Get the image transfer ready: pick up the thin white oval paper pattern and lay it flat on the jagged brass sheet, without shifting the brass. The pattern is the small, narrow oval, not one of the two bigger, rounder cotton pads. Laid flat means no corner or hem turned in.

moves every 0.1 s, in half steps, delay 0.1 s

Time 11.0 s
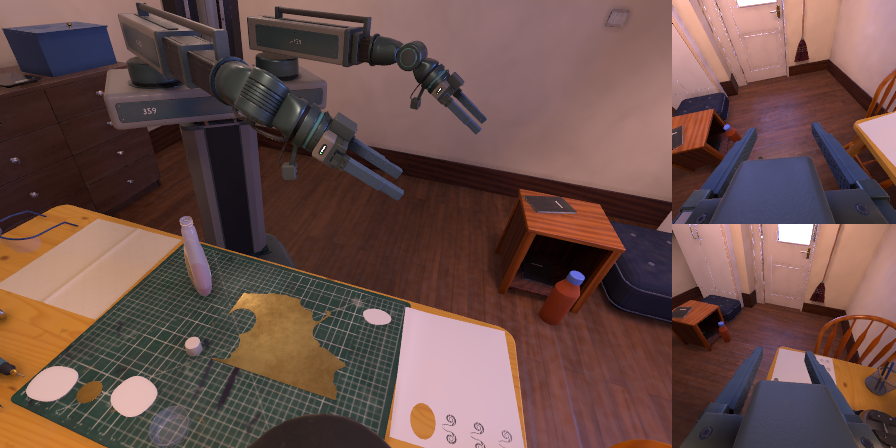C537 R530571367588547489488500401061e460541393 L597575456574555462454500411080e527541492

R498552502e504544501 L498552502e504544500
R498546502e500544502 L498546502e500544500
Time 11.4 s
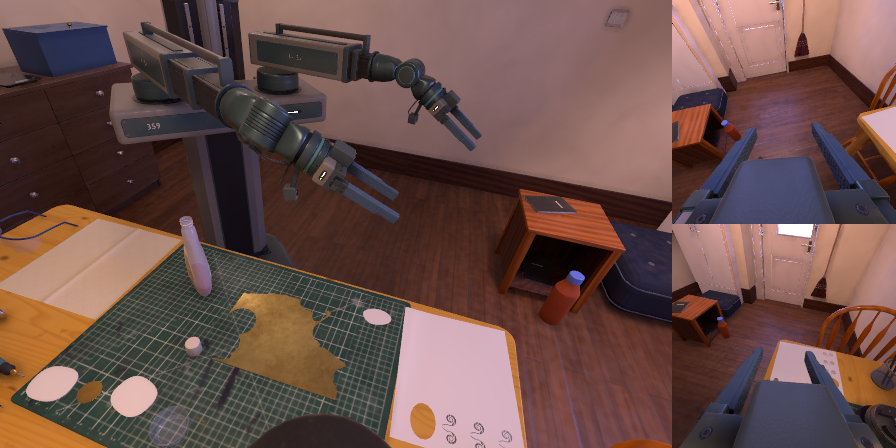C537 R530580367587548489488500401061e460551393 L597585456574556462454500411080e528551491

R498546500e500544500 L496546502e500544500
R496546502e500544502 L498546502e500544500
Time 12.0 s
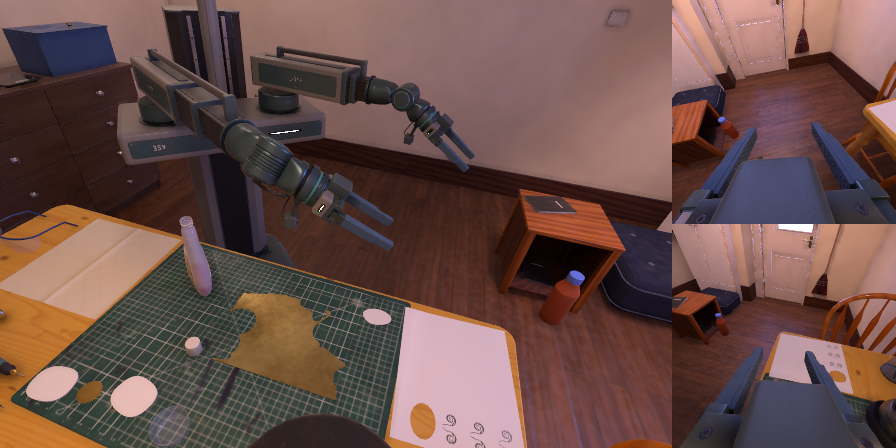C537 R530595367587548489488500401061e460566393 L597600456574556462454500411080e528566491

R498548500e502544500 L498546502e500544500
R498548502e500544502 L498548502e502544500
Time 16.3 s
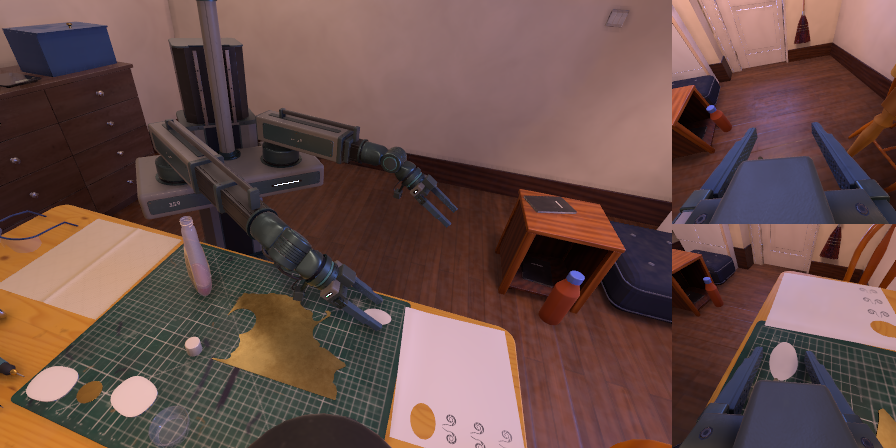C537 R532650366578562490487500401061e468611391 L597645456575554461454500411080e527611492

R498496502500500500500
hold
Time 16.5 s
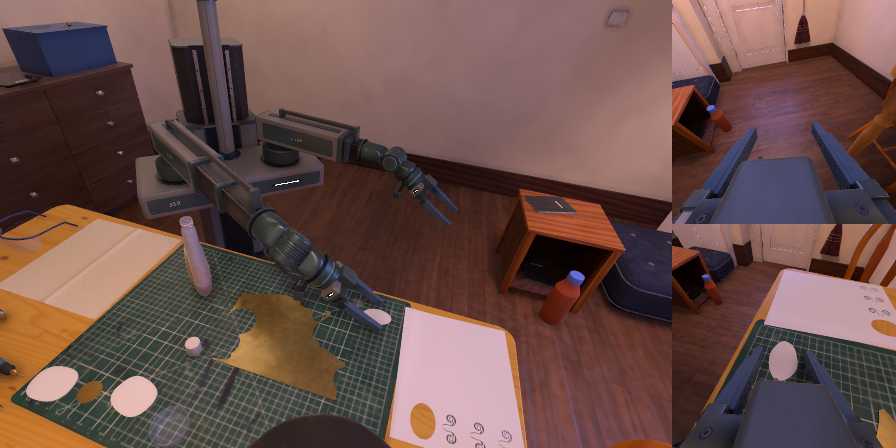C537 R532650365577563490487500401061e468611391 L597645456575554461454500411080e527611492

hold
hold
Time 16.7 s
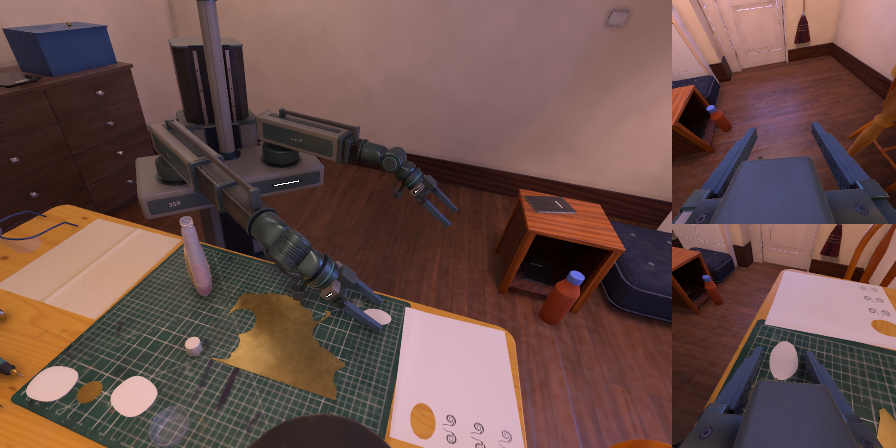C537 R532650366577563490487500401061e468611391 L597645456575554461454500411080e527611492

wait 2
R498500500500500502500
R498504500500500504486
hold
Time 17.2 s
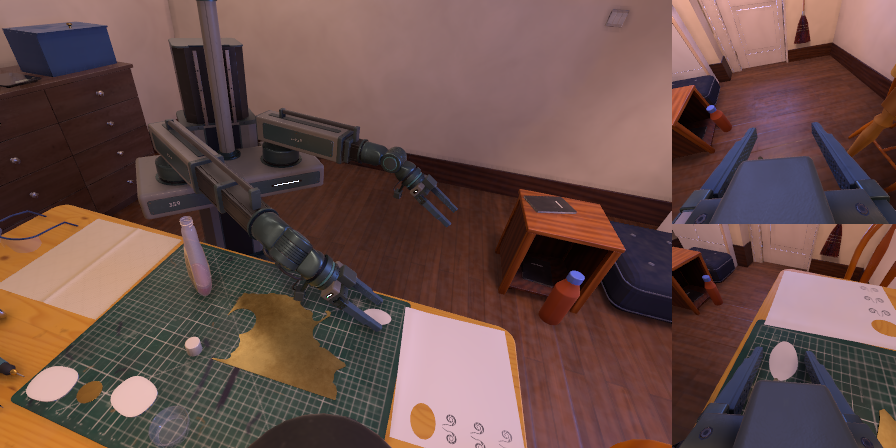C537 R532650365577563490487500401061e468611391 L597645456575554461454500411080e527611492

hold
hold
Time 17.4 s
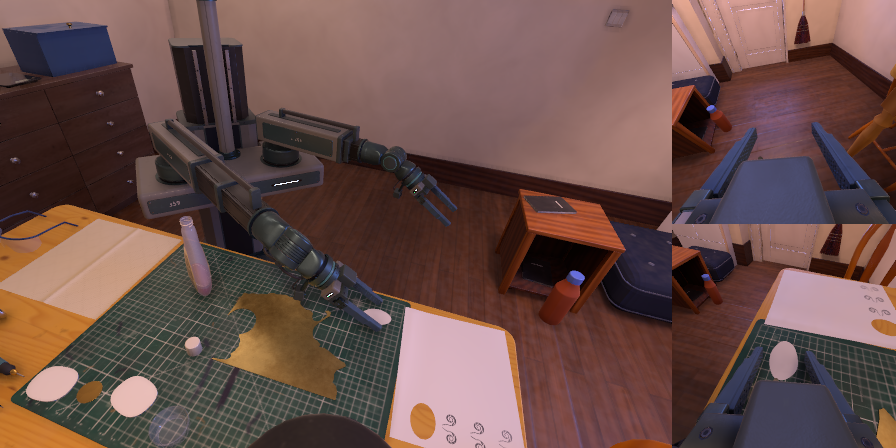C537 R532650366577563490487500401061e468611391 L597645457575554461454500411080e527611492

hold
hold
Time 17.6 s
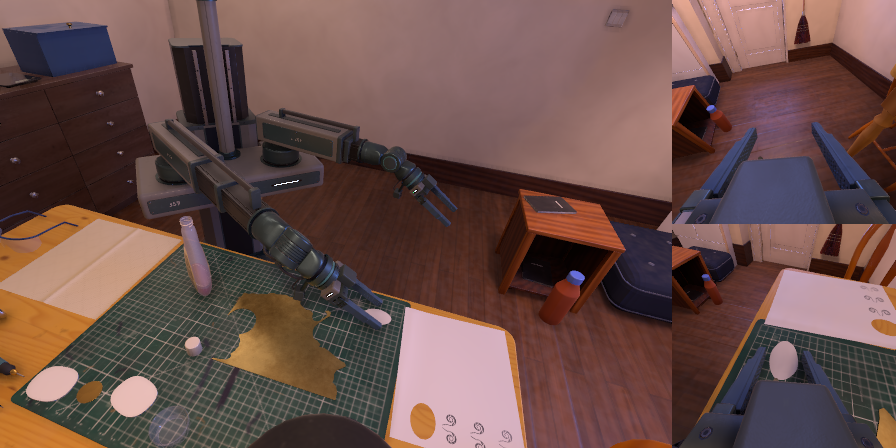C537 R532650366577563490487500401047e468611391 L597645456575554461454500411080e527611492

R500504500500500502489
hold
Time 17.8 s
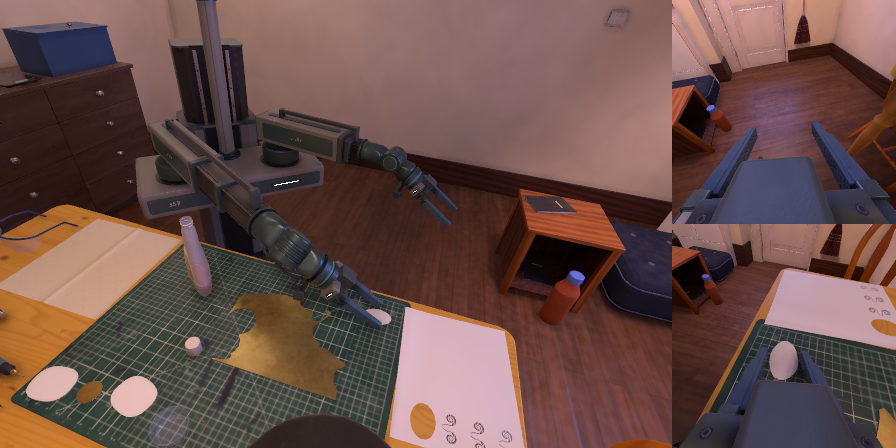C537 R532650366577563490487500401047e468611391 L597645456575554461454500411080e527611492

hold
R500502500
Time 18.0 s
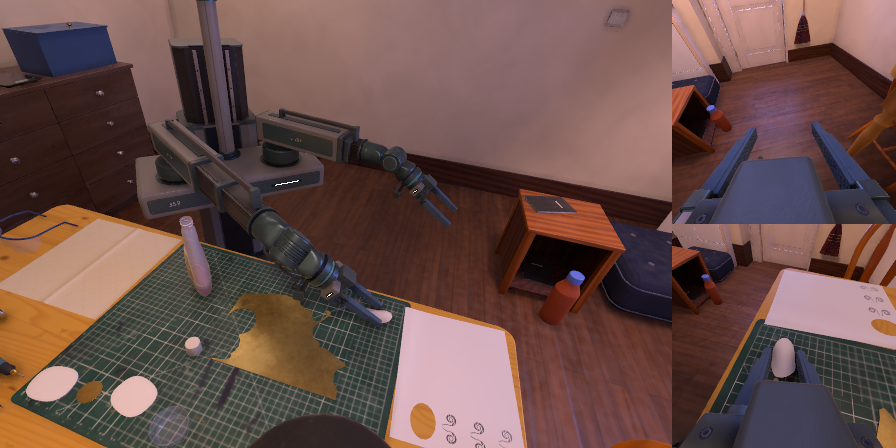C537 R532650366577563490487500401036e468611391 L597645456575554461454500411080e527611492

R500498500500500500500
hold
hold
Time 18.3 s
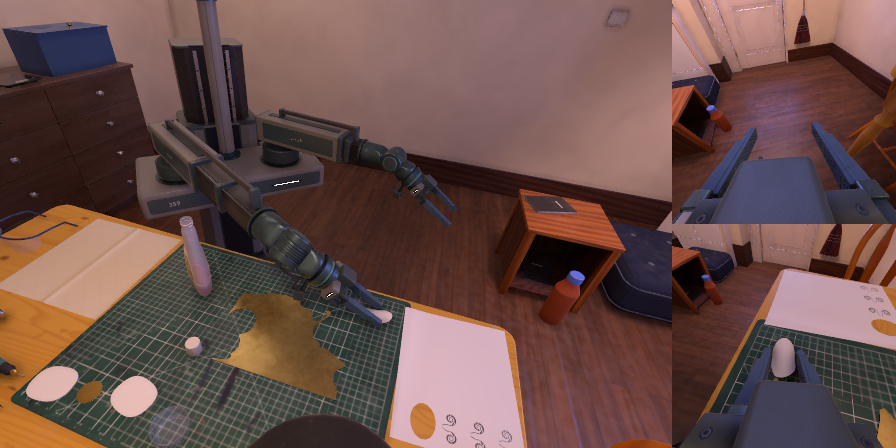C537 R532650366577563490487500401036e468611391 L597645456575554461454500411080e527611492

hold
R498498500500506500500
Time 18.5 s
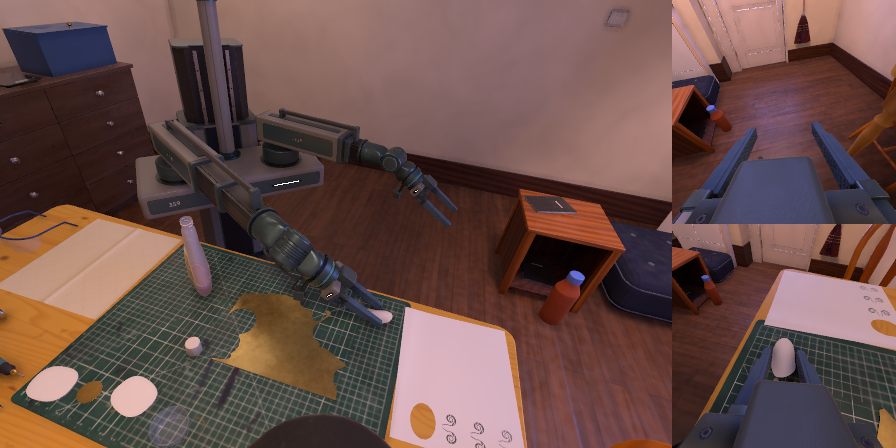C537 R532650365577563490487500401036e468611391 L597645456575554461454500411080e527611492

R498498500500514500500
R498498500500522502500
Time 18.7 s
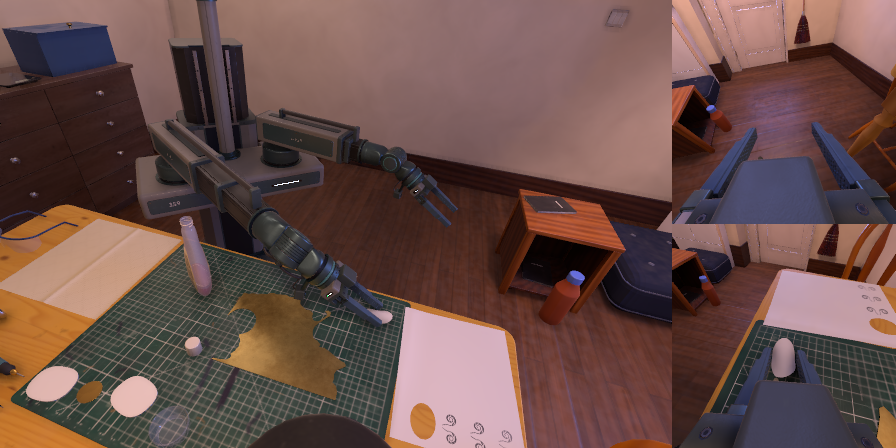C537 R532650365577563487483500401036e468611392 L597645456575554461454500411080e527611492

R498500498500532500500
R498500500500536500500
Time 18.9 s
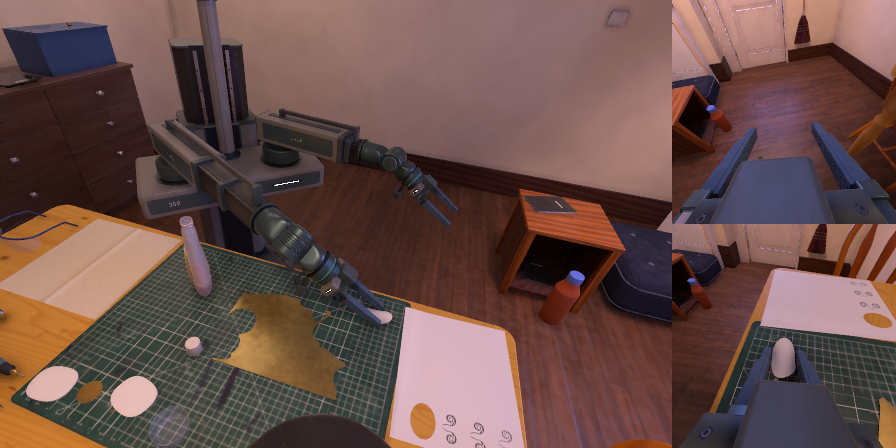C537 R532650365575563480474500403036e468611395 L597645456575554461454500411080e527611492

R500498500500536500500
R500498498500534500500
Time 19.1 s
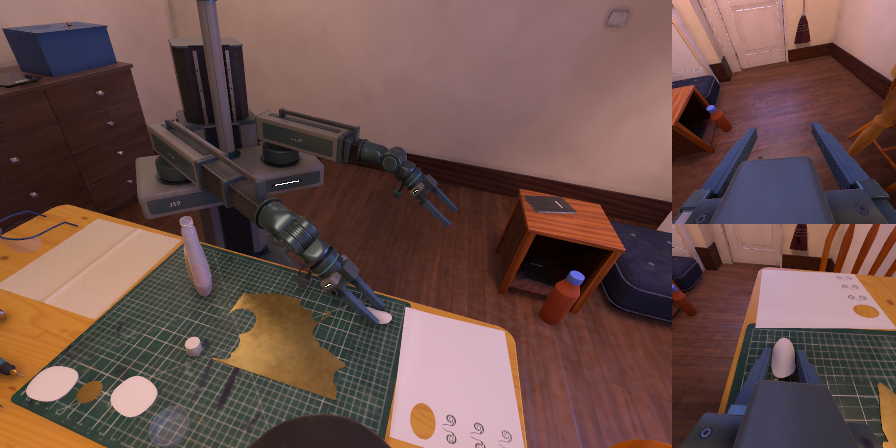C537 R532650365572563472464500407036e469611401 L597645456575554461454500411080e527611492

R498498498500536500500
R500500500500536500500
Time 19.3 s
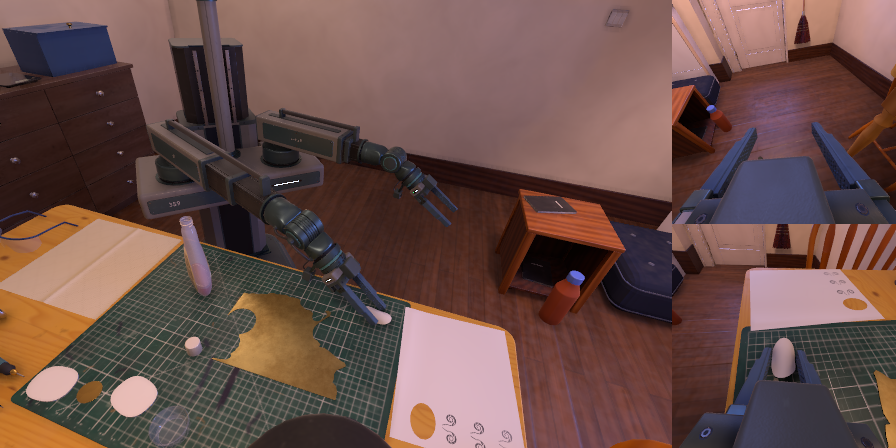C537 R532650365567563461450500413036e471611406 L597645456575554461454500411080e527611492

R498500500500536500500
R498500498500536500500
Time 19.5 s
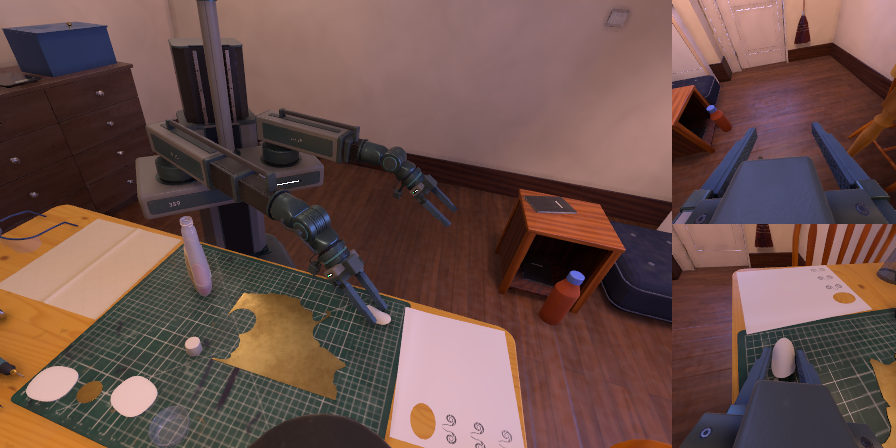C537 R532650365561563452439500421036e474611410 L597645456575554461454500411080e527611492

R500500498500536500500
R500500498500536500500
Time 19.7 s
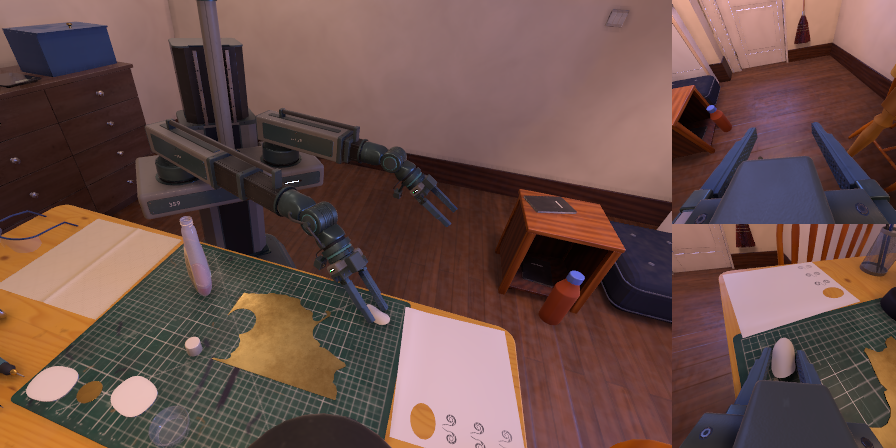C537 R531650365554563445429500430036e477611414 L597645456575554461454500411080e527611492

R500500498500536500500
R498500498500536500500
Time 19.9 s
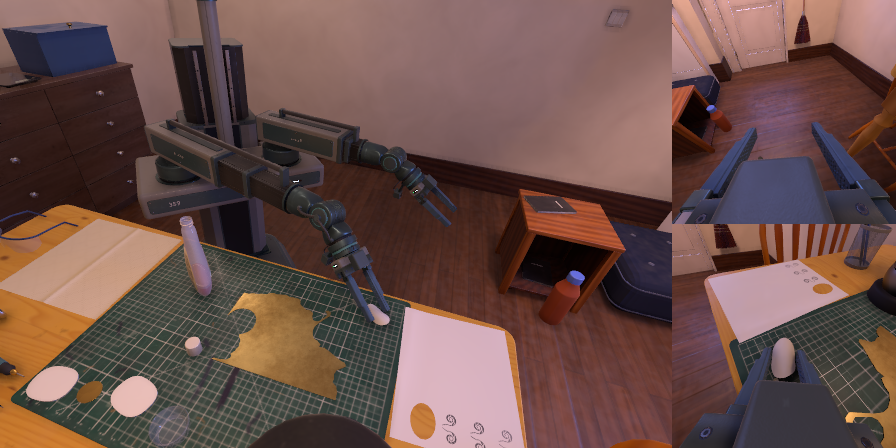C537 R532650365547563438420500440036e481611418 L597645456575554461454500411080e527611492

R498500498500536500500
R498500498500536500500
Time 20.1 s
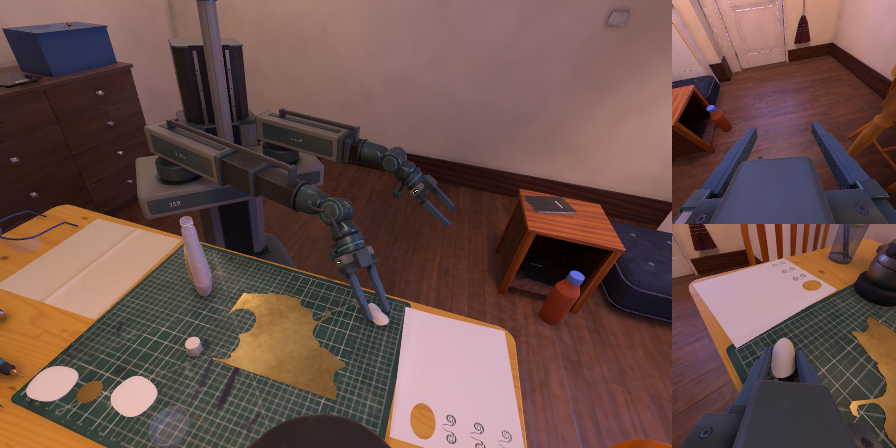C537 R531650365538563432413500451036e486611421 L597645456575554461454500411080e527611492

R498500498500534500500
R498498498500526500500
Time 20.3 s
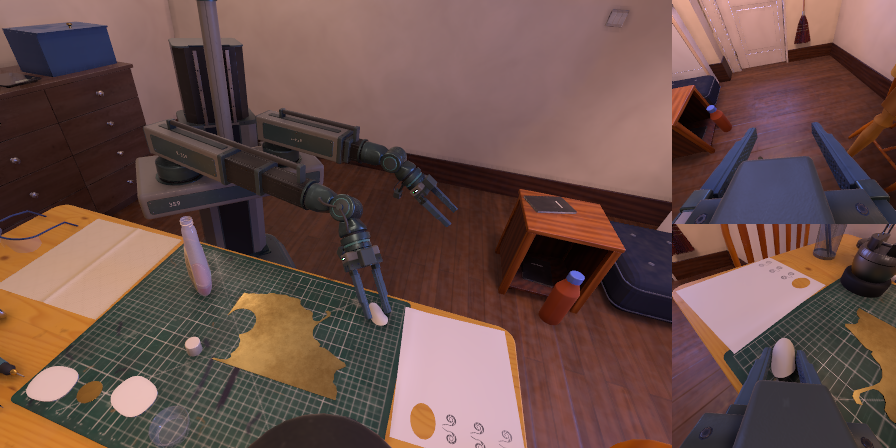C537 R531650365529563428407500463036e491611423 L597645456575554461454500411080e527611492

R498498500500518500500
R498500500
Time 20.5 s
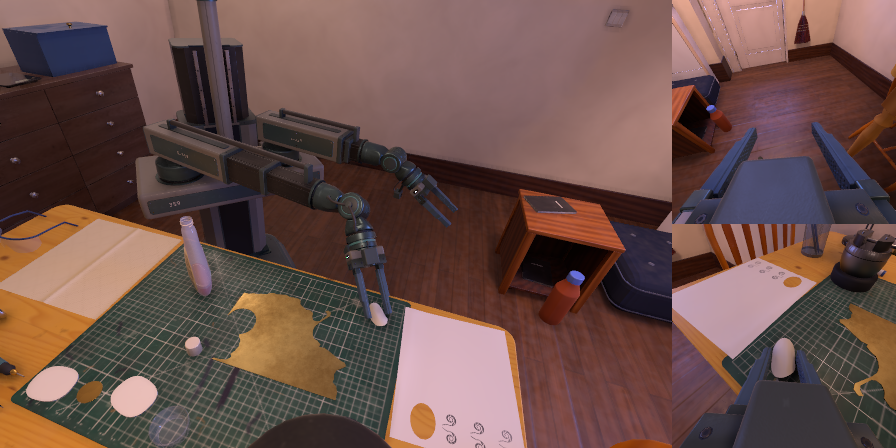C537 R531650364522563425404500471036e495611424 L597645456575554461454500411080e527611492

R498500500502502500500
R498496500500500500500
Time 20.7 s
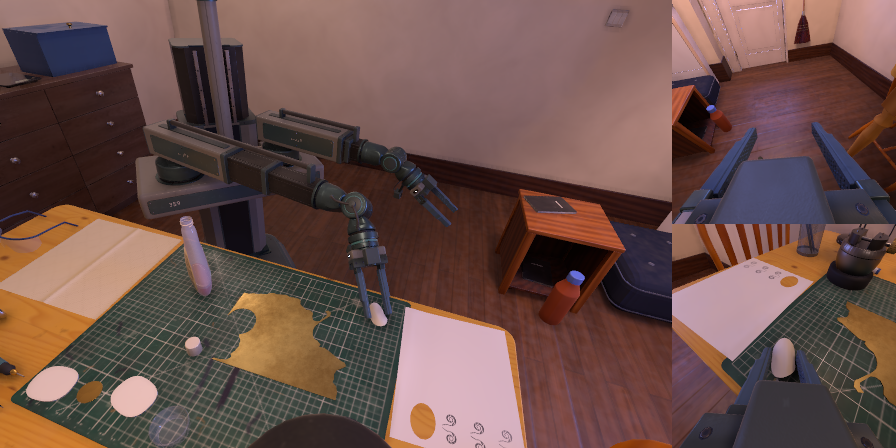C537 R531650364521563425404500473036e497611424 L597645456575554461454500411080e527611492

R498490500496500499500
R498482500492500497500
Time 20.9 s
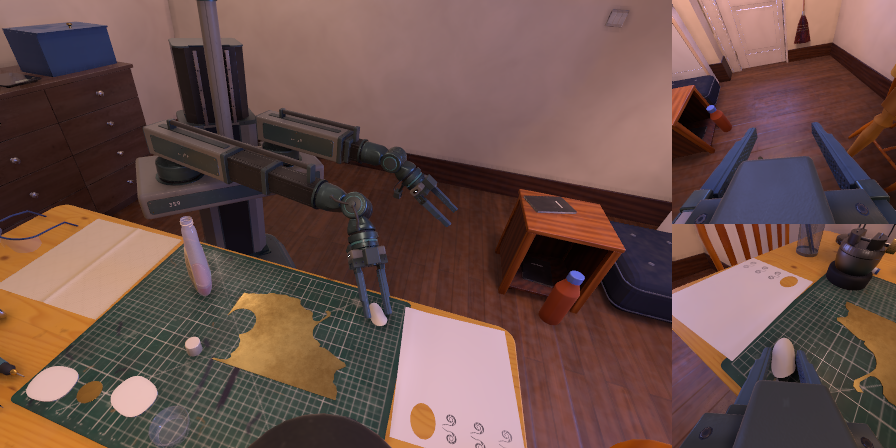C537 R531650364520562424404499473036e497611424 L597645456575554461454500411080e527611492

R498478502490500497500
R498480502490500497500
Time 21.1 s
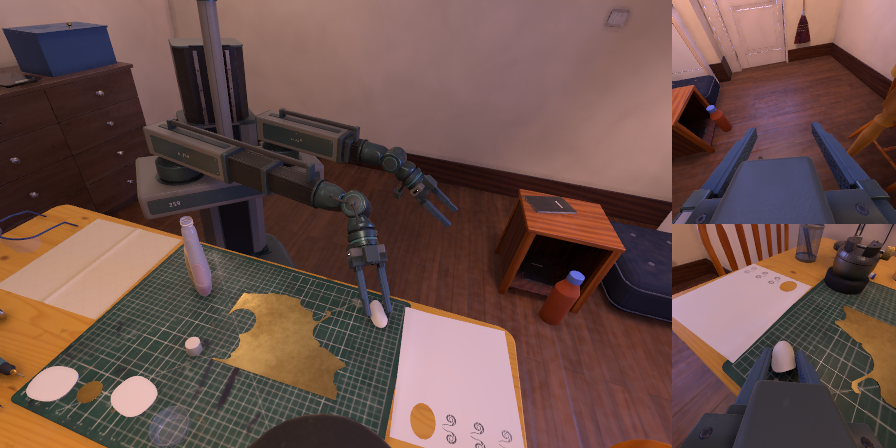C537 R531648364521559422404500474036e496611425 L597645456575554461454500411080e527611492

R498482502492498497500
R498484500494500497500
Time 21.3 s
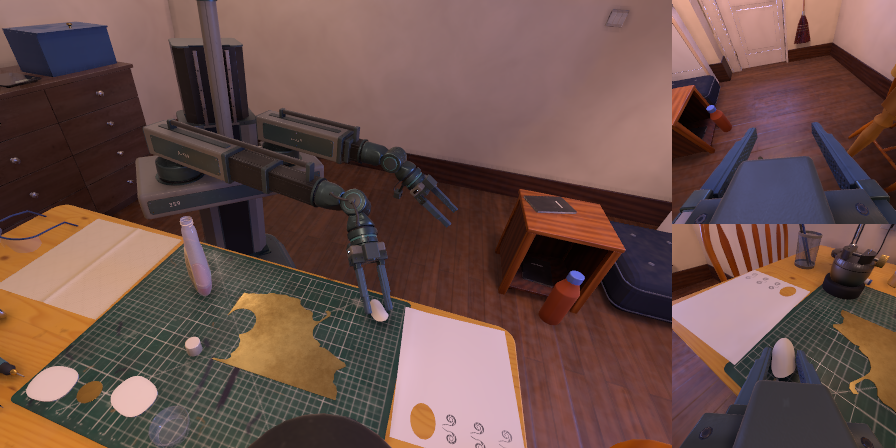C537 R531646365522557420404499473036e496611427 L597645456575554461454500411080e527611492

R498488500496500499500
hold
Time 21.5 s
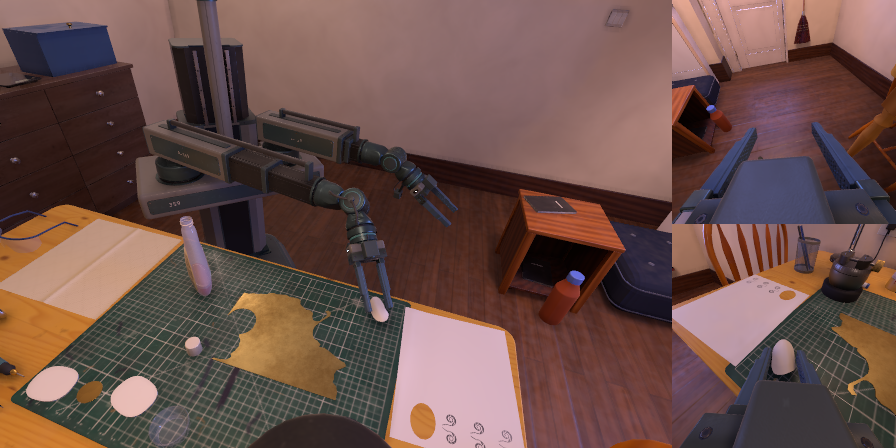C537 R531645365522555419404500473036e495611428 L597645456575554461454500411080e527611492

hold
hold
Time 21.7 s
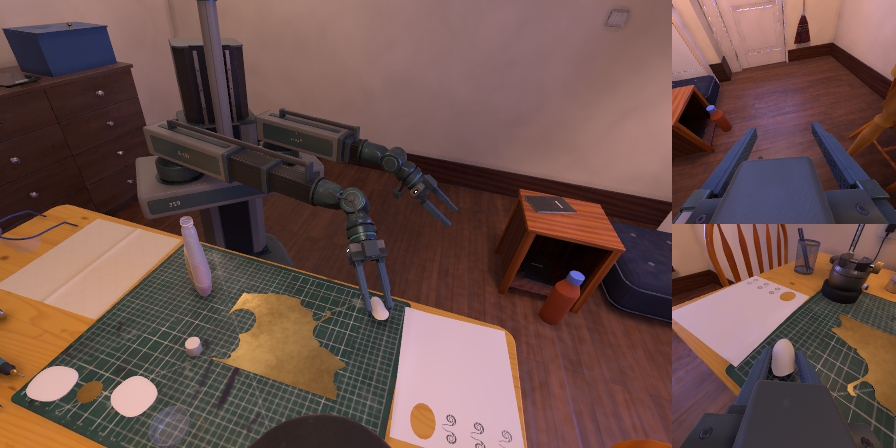C537 R531645365522554419404500473036e495611428 L597645456575554461454500411080e527611492

R498496500
R490492497498500498500
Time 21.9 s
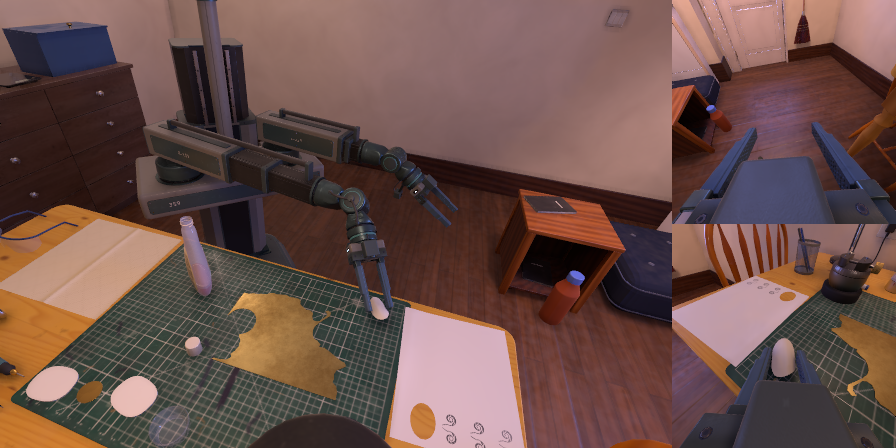C537 R531645365522554419404500473036e495611428 L597645456575554461454500411080e527611492

R473484493494500497500
R450480484492500497500
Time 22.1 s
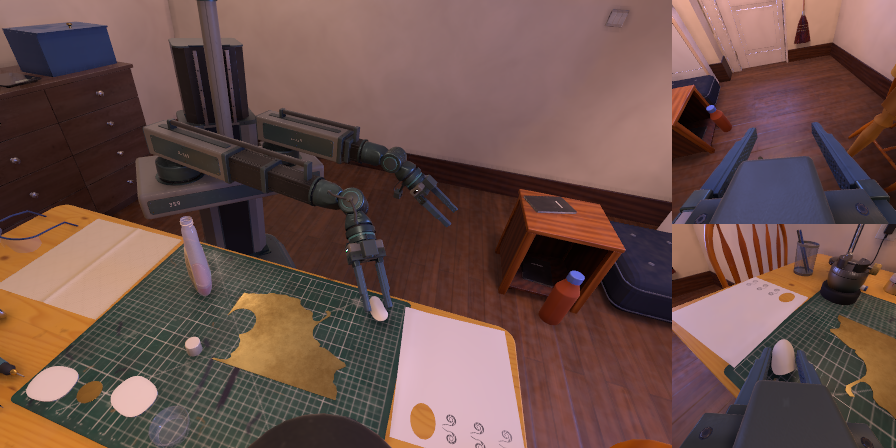C537 R530644364523553418404500473036e495611428 L597645456575554461454500411080e527611492

R427478477490500497500
R410482471492500497500
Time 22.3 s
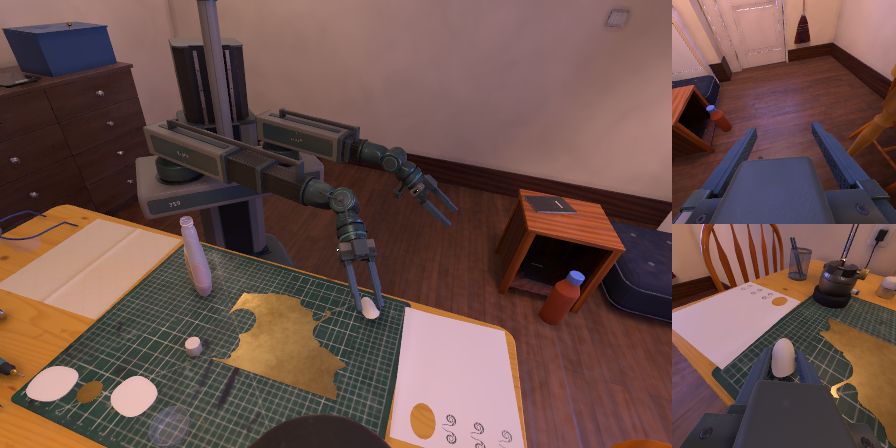C537 R524642362523550417404500473036e490611428 L597645456575554461454500411080e527611492

R401488468
R397494467
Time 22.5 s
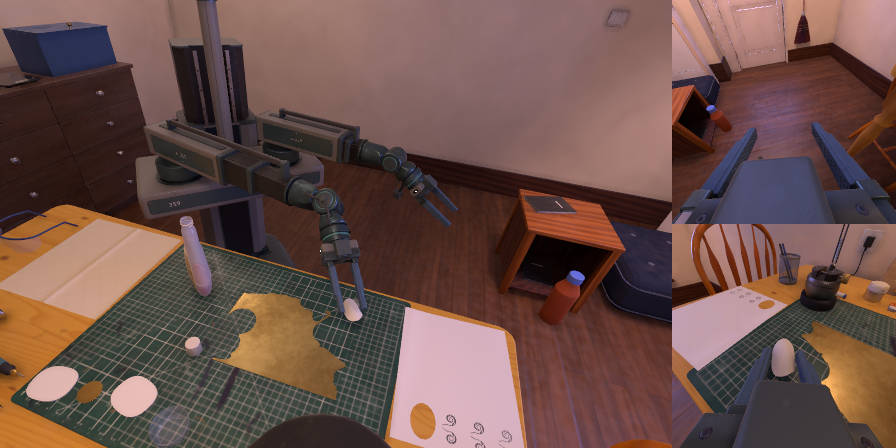C537 R514641359524548415404500473036e481611427 L597645456575554461454500411080e527611492

R397496467
R401500468502500500500
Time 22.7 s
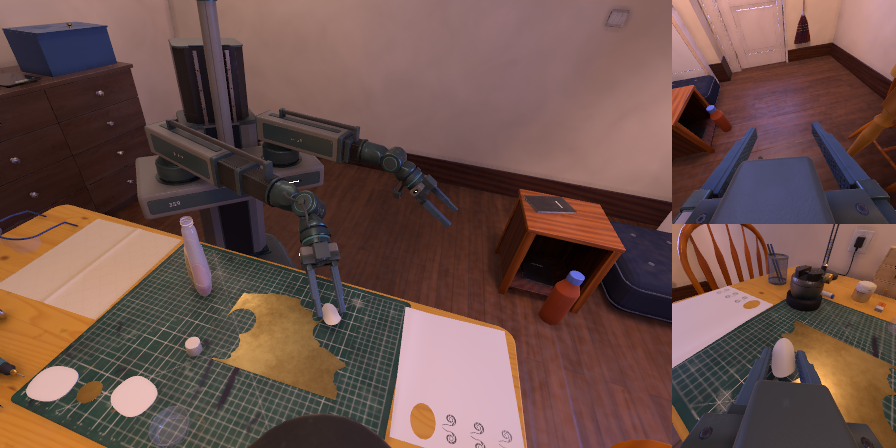C537 R503641355524548415404500473036e470611424 L597645456575554461454500411080e527611492

R407508469504500501500
R424514475508502503500
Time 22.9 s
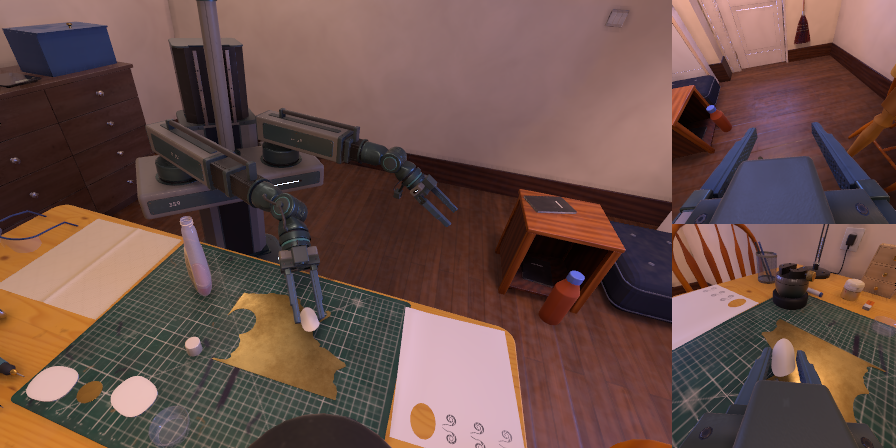C537 R492641352524549416404500473036e461611422 L597645456575554461454500411080e527611492

R447520482513502504500
R468524490513500504500
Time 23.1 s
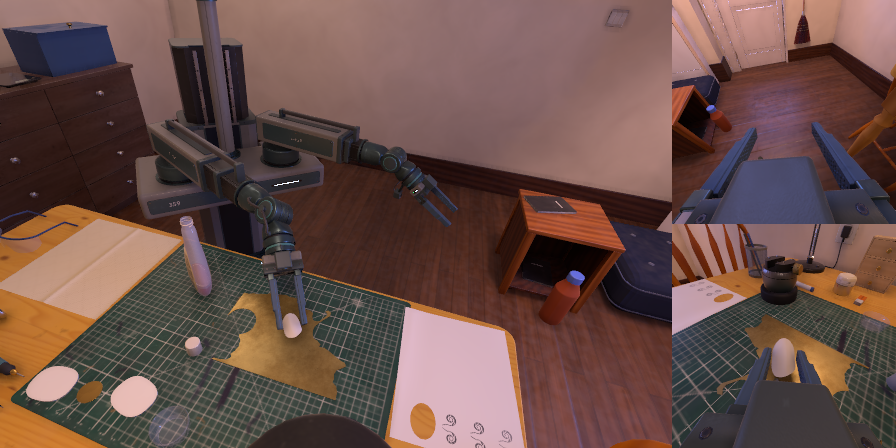C537 R485643349523552418404500473036e454611420 L597645456575554461454500411080e527611492

R487524496515500504500
R496520499512502502500
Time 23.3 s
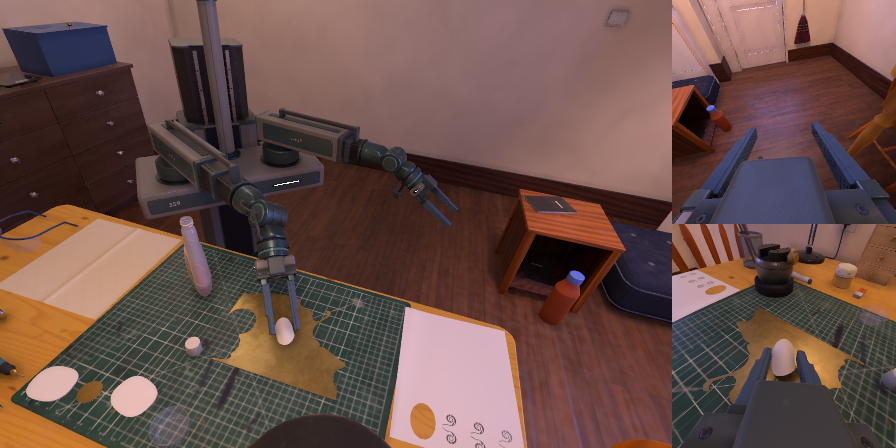C537 R482646348523556420404500473036e451611417 L597645456575554461454500411080e527611492

R498512498508502503500
R498506500504500501500
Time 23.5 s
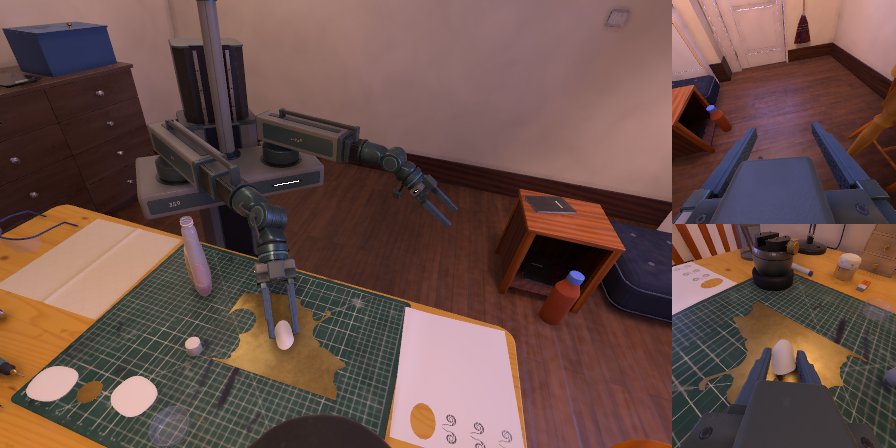C537 R482648348521560423404500474036e452611415 L597645456575554461454500411080e527611492

hold
hold
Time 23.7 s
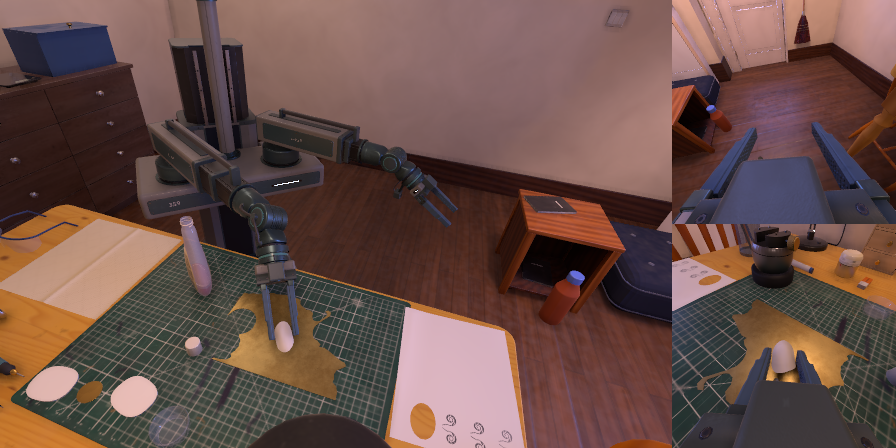C537 R482649348521561423404500473036e452611415 L597645456575554461454500411080e527611492

hold
hold
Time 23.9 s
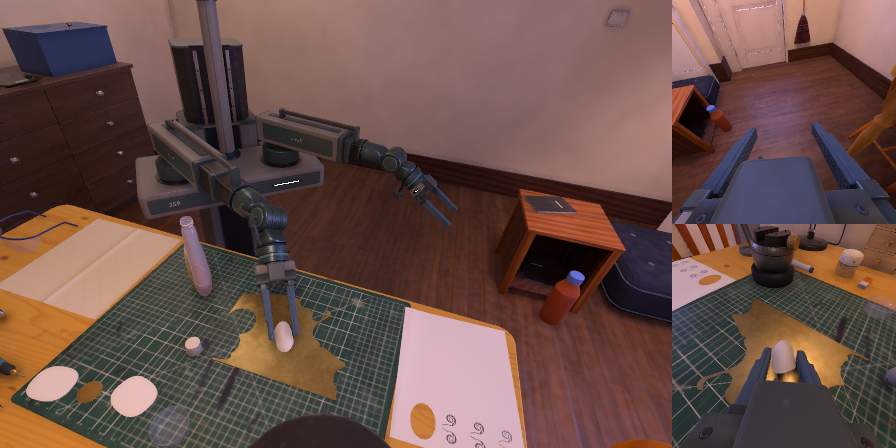C537 R482649348521561424404500473036e452611415 L597645456575554461454500411080e527611492

hold
R500498502
hold
R500498500
R500498500500500500500
hold
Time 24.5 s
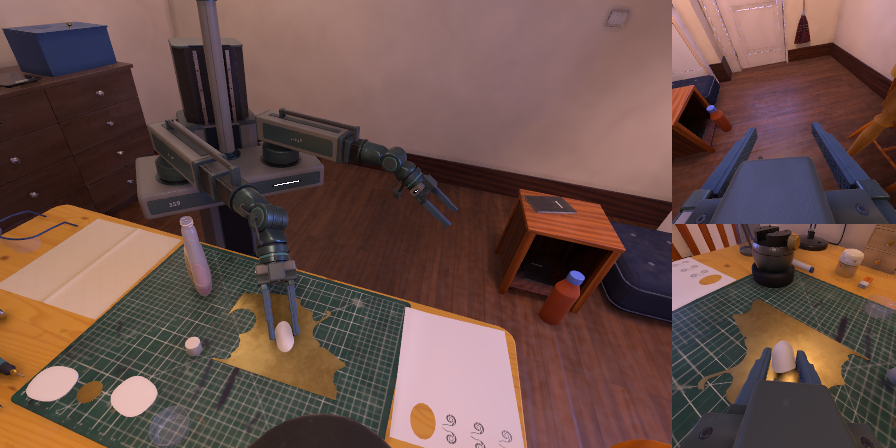C537 R482649348521561424404500473036e452611415 L597645456575554461454500411080e527611492

R498498500500500500512
hold
hold
